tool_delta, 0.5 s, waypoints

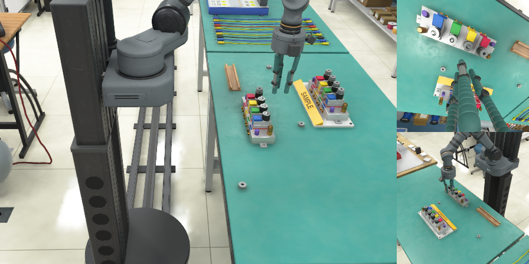R 290 639 1158, -1 100 0, -92 -1 40, 31. Base. Camera 759, 2 58 81, 100 -3 0

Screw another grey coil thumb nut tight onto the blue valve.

R509444518501500398500 B500500500
